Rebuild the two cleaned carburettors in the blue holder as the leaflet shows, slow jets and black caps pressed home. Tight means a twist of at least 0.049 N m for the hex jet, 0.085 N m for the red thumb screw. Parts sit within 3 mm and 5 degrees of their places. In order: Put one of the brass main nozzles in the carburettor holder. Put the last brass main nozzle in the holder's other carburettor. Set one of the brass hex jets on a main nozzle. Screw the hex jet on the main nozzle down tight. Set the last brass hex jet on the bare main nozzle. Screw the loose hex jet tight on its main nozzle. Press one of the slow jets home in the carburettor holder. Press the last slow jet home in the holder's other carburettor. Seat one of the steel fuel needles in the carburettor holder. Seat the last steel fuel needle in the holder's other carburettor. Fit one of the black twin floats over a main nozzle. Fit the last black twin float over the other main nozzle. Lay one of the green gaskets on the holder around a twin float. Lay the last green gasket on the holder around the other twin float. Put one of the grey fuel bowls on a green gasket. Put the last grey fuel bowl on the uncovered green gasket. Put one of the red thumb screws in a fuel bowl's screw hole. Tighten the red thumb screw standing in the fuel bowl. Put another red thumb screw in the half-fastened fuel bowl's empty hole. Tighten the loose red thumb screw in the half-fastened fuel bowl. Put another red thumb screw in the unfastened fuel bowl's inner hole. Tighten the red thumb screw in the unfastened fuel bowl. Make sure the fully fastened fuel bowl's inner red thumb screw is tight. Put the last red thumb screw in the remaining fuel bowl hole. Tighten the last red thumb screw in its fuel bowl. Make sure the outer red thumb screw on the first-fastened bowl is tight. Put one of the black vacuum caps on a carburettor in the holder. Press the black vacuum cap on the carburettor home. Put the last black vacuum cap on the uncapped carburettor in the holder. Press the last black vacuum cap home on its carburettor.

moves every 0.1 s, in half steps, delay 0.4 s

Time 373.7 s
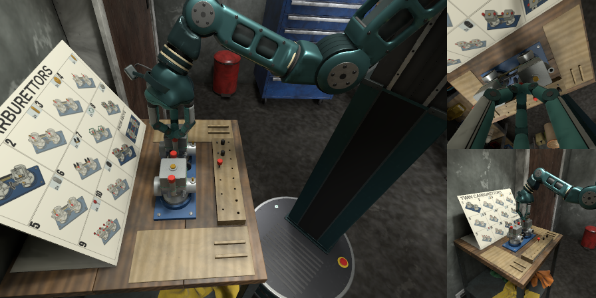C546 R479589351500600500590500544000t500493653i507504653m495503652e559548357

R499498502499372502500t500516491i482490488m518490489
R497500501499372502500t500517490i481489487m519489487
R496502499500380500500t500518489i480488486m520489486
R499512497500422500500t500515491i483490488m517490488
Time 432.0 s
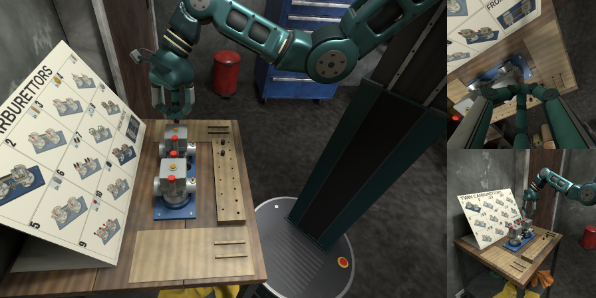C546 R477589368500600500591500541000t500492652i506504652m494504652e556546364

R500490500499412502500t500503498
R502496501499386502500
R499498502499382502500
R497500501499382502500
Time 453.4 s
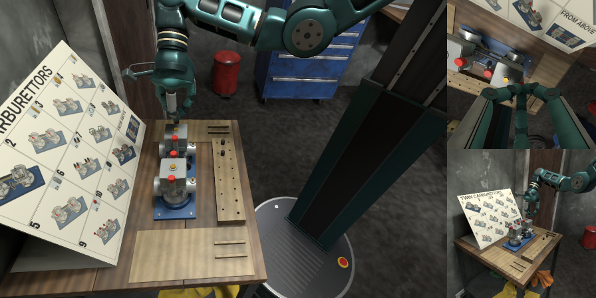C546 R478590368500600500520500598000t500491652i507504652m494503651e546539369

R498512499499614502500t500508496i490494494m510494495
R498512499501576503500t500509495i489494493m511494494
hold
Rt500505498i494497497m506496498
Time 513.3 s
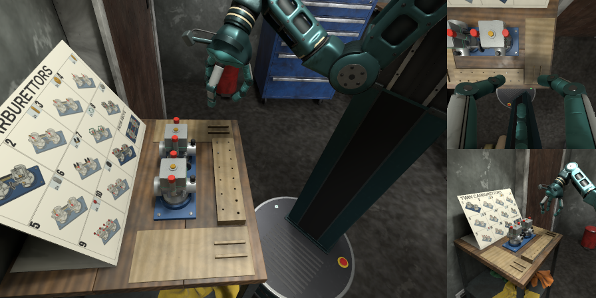C546 R506578383486599501542505591069t500457653i537521653m463522653e573552370

hold
hold
hold
R500500500
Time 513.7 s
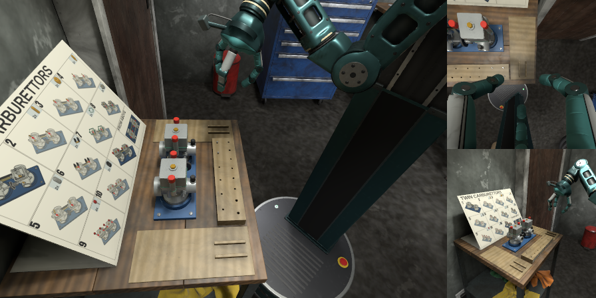C546 R509575390480598507542502591071t500457653i538522653m462522653e575553371

hold
hold
hold
hold
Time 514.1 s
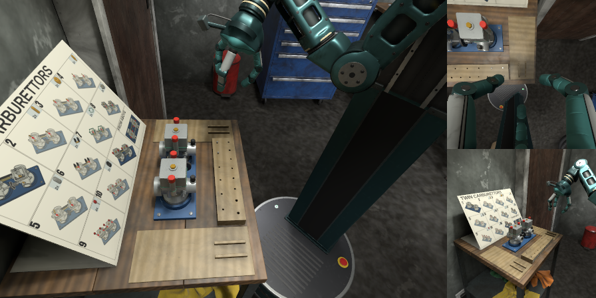C546 R509576390481598507542502591071t500457653i538522653m462522653e575553371

hold
hold
hold
hold
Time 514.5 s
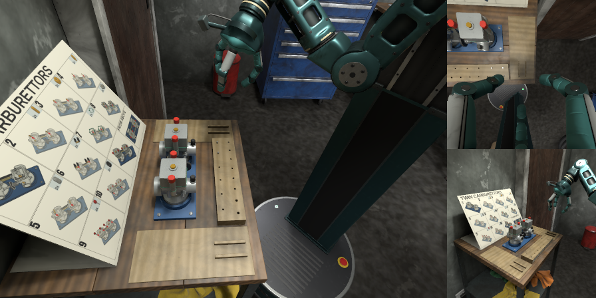C546 R509576390481598507542502591071t500457653i538522653m462522653e575553371

hold
hold
hold
hold
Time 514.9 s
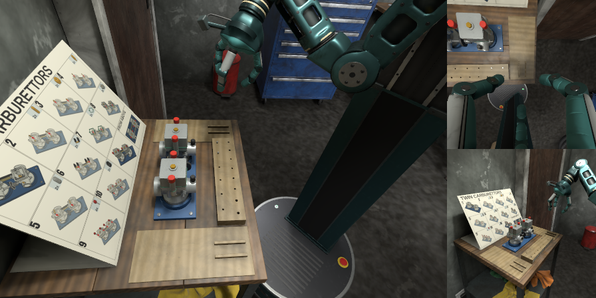C546 R509576390481598507542502591071t500457653i538522653m462522653e575553371

hold
hold
hold
hold
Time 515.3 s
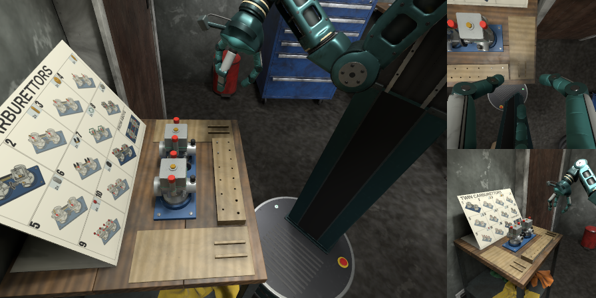C546 R509576390481598507542502591071t500457653i538522653m462522653e575553371

done
